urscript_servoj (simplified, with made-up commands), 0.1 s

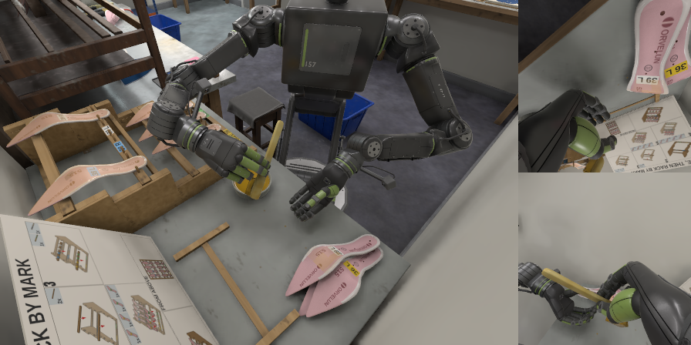R joints 66 39 -50 73 125 -63 -24, 557 -102 985, -23 68 -69, 62 65 43, 3, tips 14 38 124, 21 55 125, 5 57 127, -10 40 66, -22 39 60. L joints 48 32 -62 107 -154 43 45, 579 8 885, 83 -53 19, -5 26 96, 30, tips 15 -24 124, 21 -69 125, 4 -69 125, -12 -70 122, -28 -72 109. Torso joints 329. Base. Camera 924 -16 1387, -65 -16 -75, -23 97 -1
right: servoj([1.1533, 0.6771, -0.8747, 1.2759, 2.1802, -1.1077, -0.4210])
right: rq_move(248)
right: set_thumb([0.014, 0.038, 0.124])
right: set_index([0.021, 0.055, 0.125])
right: set_middle([0.005, 0.057, 0.127])
right: set_ring([-0.010, 0.040, 0.066])
right: set_little([-0.022, 0.039, 0.060])
left: servoj([0.8306, 0.5621, -1.0761, 1.8638, -2.6853, 0.7492, 0.7921])
left: rq_move(176)
left: set_thumb([0.015, -0.024, 0.124])
left: set_index([0.021, -0.069, 0.125])
left: set_middle([0.004, -0.069, 0.125])
left: set_ring([-0.012, -0.070, 0.122])
left: set_little([-0.028, -0.072, 0.109])
set_torso([0.329])
set_base([0.000, 0.000, 0.0000])

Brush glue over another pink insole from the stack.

right: servoj([1.1157, 0.6448, -0.8005, 1.2474, 2.2793, -1.1936, -0.5426])
right: rq_move(255)
right: set_thumb([0.015, 0.058, 0.116])
right: set_index([0.021, 0.045, 0.121])
right: set_middle([0.005, 0.050, 0.124])
left: servoj([0.8287, 0.5760, -1.0730, 1.8837, -2.6621, 0.7352, 0.7887])
left: set_middle([0.004, -0.070, 0.125])
left: set_little([-0.028, -0.072, 0.110])
set_base([0.000, 0.000, -0.0002])
